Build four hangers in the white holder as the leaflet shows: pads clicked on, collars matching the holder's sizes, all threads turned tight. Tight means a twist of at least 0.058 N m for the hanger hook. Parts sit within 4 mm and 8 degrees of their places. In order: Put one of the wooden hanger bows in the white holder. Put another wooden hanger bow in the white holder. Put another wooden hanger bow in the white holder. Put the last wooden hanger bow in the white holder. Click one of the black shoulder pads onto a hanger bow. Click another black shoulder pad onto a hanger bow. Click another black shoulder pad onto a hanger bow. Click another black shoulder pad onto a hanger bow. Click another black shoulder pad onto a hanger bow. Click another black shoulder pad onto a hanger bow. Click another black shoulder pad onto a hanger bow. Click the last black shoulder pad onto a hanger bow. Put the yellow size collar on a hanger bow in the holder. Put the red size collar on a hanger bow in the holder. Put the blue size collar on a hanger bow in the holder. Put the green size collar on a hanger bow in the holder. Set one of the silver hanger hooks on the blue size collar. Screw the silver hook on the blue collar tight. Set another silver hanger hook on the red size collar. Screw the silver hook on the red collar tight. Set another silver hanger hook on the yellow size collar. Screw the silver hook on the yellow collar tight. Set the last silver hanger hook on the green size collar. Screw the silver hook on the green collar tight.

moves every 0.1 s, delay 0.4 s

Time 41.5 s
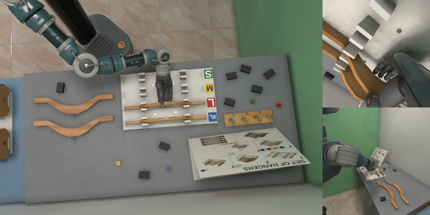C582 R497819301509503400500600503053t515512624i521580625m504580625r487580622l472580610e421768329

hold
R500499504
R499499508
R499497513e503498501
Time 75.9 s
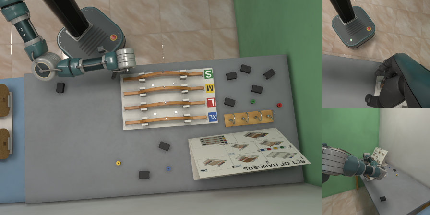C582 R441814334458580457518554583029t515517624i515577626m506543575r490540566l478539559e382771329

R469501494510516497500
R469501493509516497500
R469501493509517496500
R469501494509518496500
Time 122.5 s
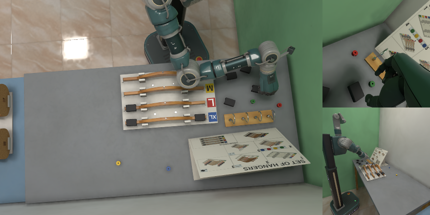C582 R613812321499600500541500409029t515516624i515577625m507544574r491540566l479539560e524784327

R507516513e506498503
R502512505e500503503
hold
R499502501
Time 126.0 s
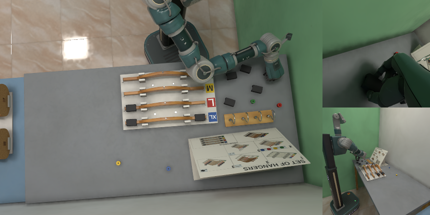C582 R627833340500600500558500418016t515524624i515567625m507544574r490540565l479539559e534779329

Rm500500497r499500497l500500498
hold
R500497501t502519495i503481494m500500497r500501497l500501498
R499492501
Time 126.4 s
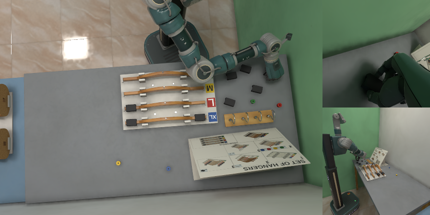C582 R627833340500600500558500418015t515525624i515566625m507544570r491540561l479540555e534779329

R495485500500498500500m500500497r500501498l500501498e496493490
R488480499500495500500e489491483
R477480497500490500500
R466483496501485501500t501519495m500501499r499502499l500501499
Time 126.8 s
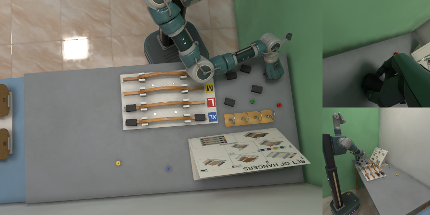C582 R627833340500600500558500418015t515526624i515567625m507544566r490540558l479540553e534779329

R459487495501482501500
R456489494501480501500e451489472
R455490494501480501500e449485474
R456491495501480501500e448483477
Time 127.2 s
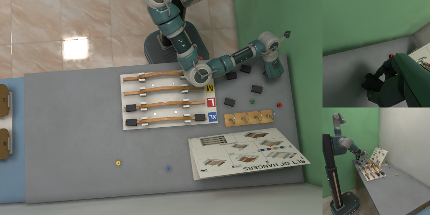C582 R623826340500600500564500423015t516526624i515567625m507544564r490541557l478541551e530776323

R456491495501480502500
R456491495501480502500
R456491494501480502500
R456491495501480502500e449474491
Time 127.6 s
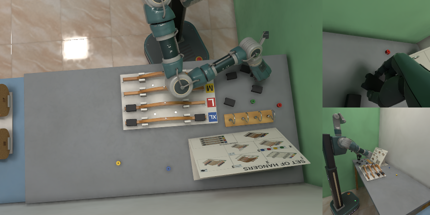C582 R605821337499600501582502443015t515526624i515567625m507545563r490543556l478542551e510772311

R457491495501480501500e450471494
R457491495501480501500
R456491495500480502500
R456490495500479502500
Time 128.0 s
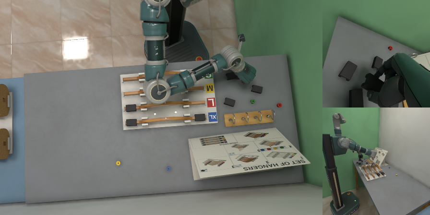C582 R586817334497600501595504469015t515526624i515567625m507545563r490543556l478542551e489765305

R456490496500479502500
R456491495500480502500
R456491496500480502500
R457491495500480501500
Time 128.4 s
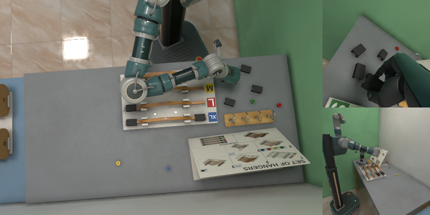C582 R567813331495600500600505497015t515526624i515567625m507545563r490543556l478542551e468753303

R456491495500479501500
R456491496500479502500
R456490496500479502500e471487522
R456491496499479502500e474487522
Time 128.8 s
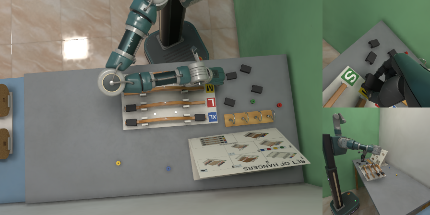C582 R548809328493600498596507526015t515526624i515567625m507545563r490543556l478542551e450743308

R455491495499479502500
R455491495499479502500
R455491495499480502500
R455492495499480502500
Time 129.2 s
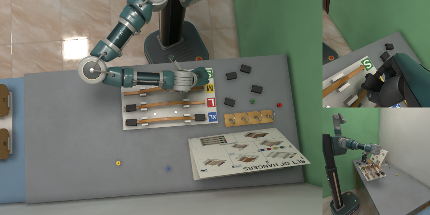C582 R530806325493600496585508553015t515526624i515567625m507545563r490543556l478542551e436737317

R455494495499479502500
R455498495499479502500
R455504495499479502500
R455510495499480502500
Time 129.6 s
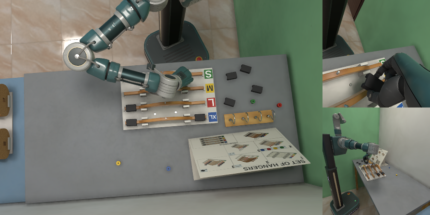C582 R511802322494599492566510574015t515526624i515567625m507545563r490543556l478542551e425733327

R455515495499480502500
R454518494499479502500
R455521495498479501500
R456523495498480501500
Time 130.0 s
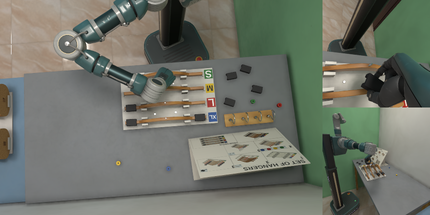C582 R493801320496599489542512590015t515526624i515567625m507545563r490543556l478542551e418731337

R460524496499482501500
R468525496499485501500
R479522498499490501500
R490516500
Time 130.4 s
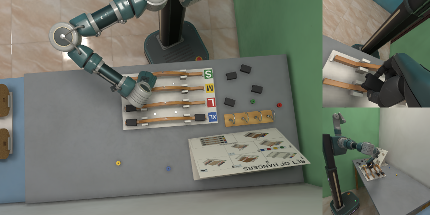C582 R474808316499599486514514598015t515526624i515567625m507545563r490543556l478542551e415730343

R497508500
R500503501
hold
hold
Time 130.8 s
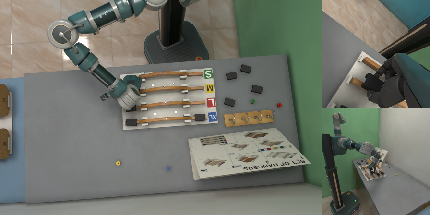C582 R460819315501599485492515599015t515526624i515567625m507545563r490543556l478542551e413730346

hold
hold
hold
R502499501
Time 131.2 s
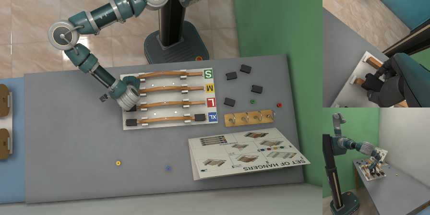C582 R459821314501599485492515598015t515526624i515567625m507545563r490543556l478542551e414730345

hold
Rt503519495
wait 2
R499501501499500500500
R498502501
R496503501499500499500
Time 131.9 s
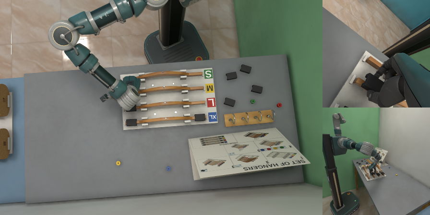C582 R460821314501599485492515598015t516526624i515567625m507545563r490543556l478542551e414730345

R495504501498500499500
R496505501498500499500
R498505501
R500504499
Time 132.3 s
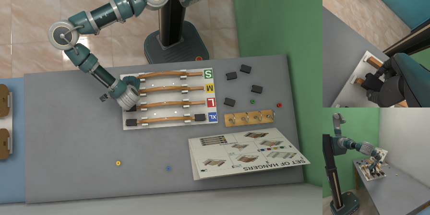C582 R459821314501599484491516598015t516526624i515567625m507545563r490543556l478542551e414730345

R500502498t501519495
R501501497501500500500
R501500497503500500500
R501501498506500500500
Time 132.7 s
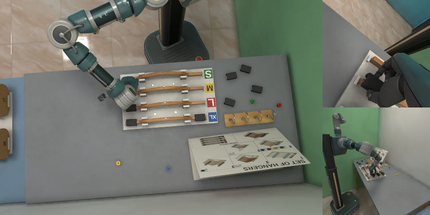C582 R457824314503598482492518598015t516526624i515567625m507545563r490543556l478542551e413730346

R501502498509500500500
R501502499509500501500
R501502500508500501500
hold
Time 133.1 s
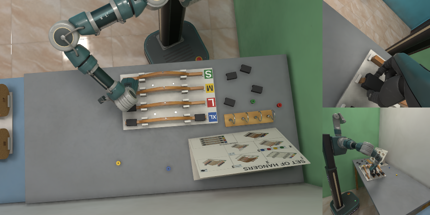C582 R457824313502599486492515599015t516526624i515567625m507545563r490543556l478542551e414730344

R501500502
hold
hold
hold
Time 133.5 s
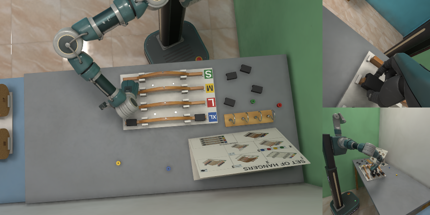C582 R458825313501600498491502600015t516526624i515567625m507545563r490543556l478542551e417733339

hold
hold
R499500501
hold
hold
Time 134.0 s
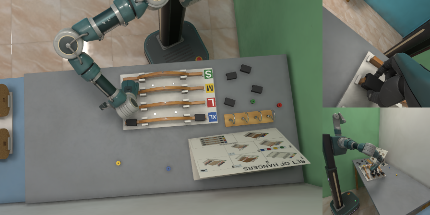C582 R458826313501600498491502600015t516526624i515567625m507545563r490543556l478542551e417733339

hold
R503501501502500500500t502524492i504476491
R505504501503499500500t503537484i506464483m500500501r500500501l500500501
R503504501t505542480i508459479
R499502501t505543479i507458477m499500500r500501500
R498502501l501500500
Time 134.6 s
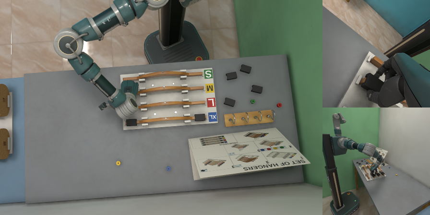C582 R457826313501600498491502600015t516526624i515567625m507545563r490543556l478542551e417733339

R500504502m500500499
R500507502
R500511502
hold
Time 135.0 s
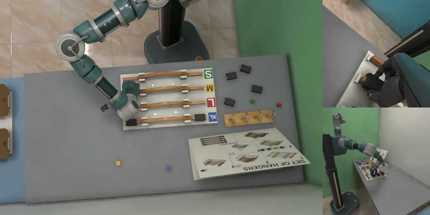C582 R458827313502600501490500600014t515527624i515567625m507545564r490543557l478542552e418734337

R499509502
R499505502
R499500502
R499496502500496501500
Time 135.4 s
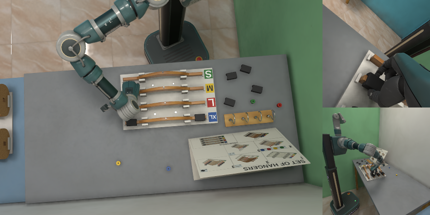C582 R458827313502600500491500600013t515528623i515568625m507545563r490543556l478542551e419734336

R500494502500494501500
R501493502500502500500
R501495502500511500500
R500497502500507500500
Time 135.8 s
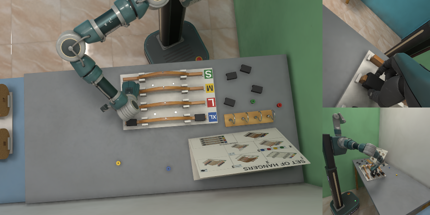C582 R458827313502600501490500600013t515528623i515568625m507545563r490543556l478542551e418734337

R500499502500497500500
hold
hold
hold
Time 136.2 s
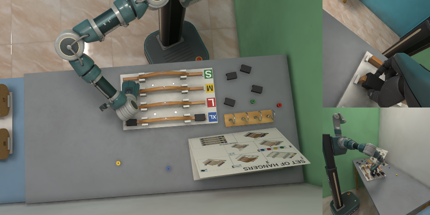C582 R458825313501600501496499600013t514528624i516568625m507545563r490543556l478542551e418734338

R500503502t502522492i503476492
R500506502t500501500i500500501
Rt500499500i500501500
Rt500499500i501502500
Rt501499499i501502499
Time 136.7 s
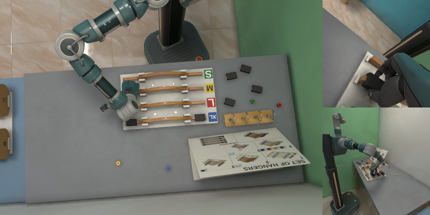C582 R458825313501600501491499600014t515528624i515568625m507545563r490543556l478542551e418734337

Rt500499500i500503500
R500495501t501490500i500509500m500499504r500498503l500498502
R501490501t500489501i499507501m500499506r500499503l500499503
R503481501t501493500i500504500r500498506l500499504
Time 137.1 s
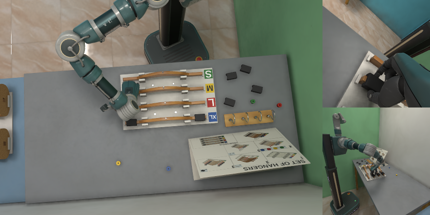C582 R458827313501600501491499600018t514525624i515570625m507545563r490543556l478542551e418734337

R506474501t500499500m500500506
R516471499500501499500i500499500m500500505
R528472498500502498500m500500505r500500502l501498503
R540475496500504498500r500500502
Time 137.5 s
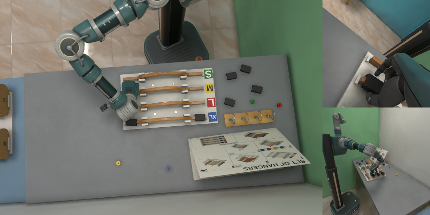C582 R458825313501600501491499600028t515517624i515577625m507544566r490542558l478540553e418734338

R548478495500505497500r500500502l501499503e512502480
R552479495500505497500r500500502e515501476
R553480495500504497500e517500475
R553482495500505497500r500499501
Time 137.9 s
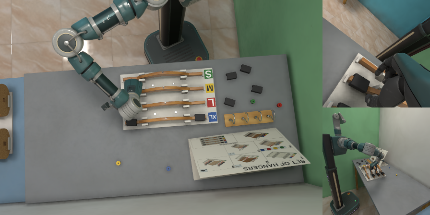C582 R464814312503600501493500600030t515516624i515577625m507544573r490541563l478540556e417732338

R553485495500505496500
R553492495499505496500
R554498495499505496500
R555502495500505496500
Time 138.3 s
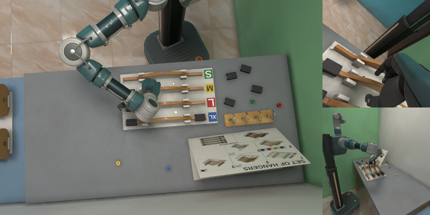C582 R485805310506600500499500600029t515516624i515577625m507544574r490541565l479539559e424733329

R555504495500505496500e534505474
R555506495499505496500
R555506495498506496500
R555506495499506496500
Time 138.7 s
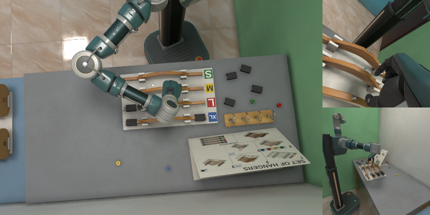C582 R507802308511599499507500600029t515516624i515577625m507544574r490540566l479539559e435735318

R555506495499505496500
R555506495499505497500e540507484
R555506495499505497500e541505486
R555505494498505496500e541507489
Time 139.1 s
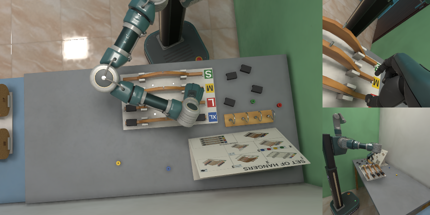C582 R531804305515599498514500599029t515516624i515577625m507544574r490540566l479539559e450738308

R553507495498505496500e540509492
R545514496499505497500
R535522497499504498500
R521529498
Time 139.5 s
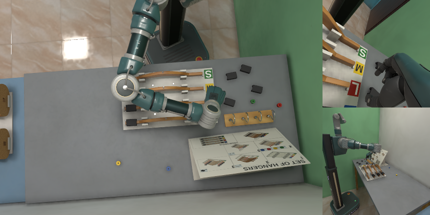C582 R554807303519598496521500598029t515516624i515577625m507544574r490540566l479539559e467741301

R509532500499501499500
R502525501
R500515501
Re502501500
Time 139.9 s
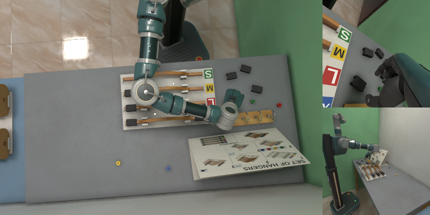C582 R573812301523597494528500596029t515516624i515577625m507544574r490540566l479539559e483746299

hold
hold
hold
R501504504
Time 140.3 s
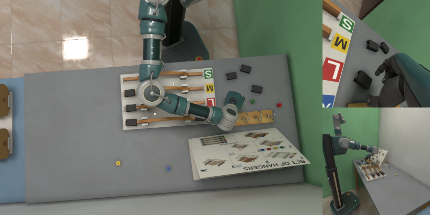C582 R576823301524597493529500596029t515516624i515577625m507544574r490540566l479539559e486752300

R502508508
R503514511500501500500
R503516511
R502518508500501500500
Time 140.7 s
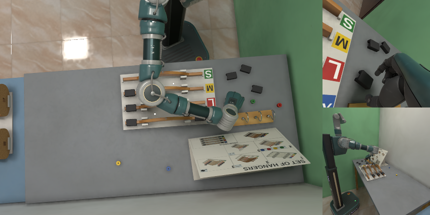C582 R576823301524597493529500596029t515516624i515577625m507544574r490540566l479539559e486751300

R501515504
R500512502
R501507501
R501503501
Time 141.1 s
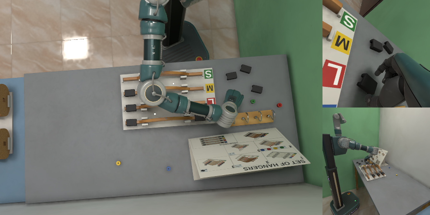C582 R577829305524597493530500596029t515516624i515577625m507544574r490540566l479539559e487754301

hold
hold
hold
Rt500505500i500495500
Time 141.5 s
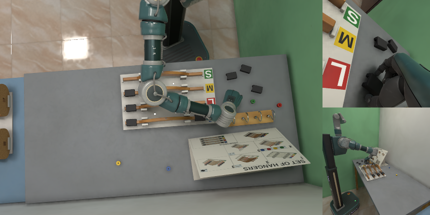C582 R577834305524597492530500595029t515516624i515577625m507544574r490540566l479539559e488757302

Rt500511500i500489500
Rt500511500i500488500
Rt500510500i500490500
Rt500499500i500499500
Rt500506498i501492497m500500499r500500499l500500499
Rt501514496i502484495m500500497r500500497l500500498
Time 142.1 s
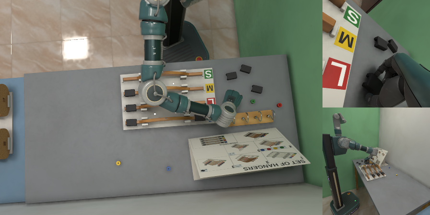C582 R577834305524597492530500595023t515520624i515573625m507544574r490540566l479539559e488757302

Rt502520495i503481494l501500497
Rt502519495m500500497r500500497
Rt502521494i503482494m500500497r500500497l501501497
Rt502520494m500500497
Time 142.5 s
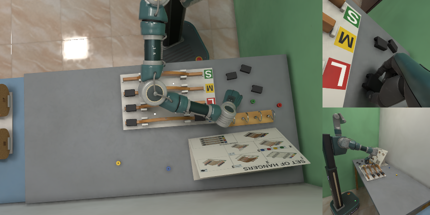C582 R577834305524597492530500595017t515524624i515568626m507544574r490540566l479539559e488757302

Rm500500497r500500497l500500498
Ri503481494m500500497r500501497l500500498
R500498501
R500493501m500500497r500501498l500501498e500494498
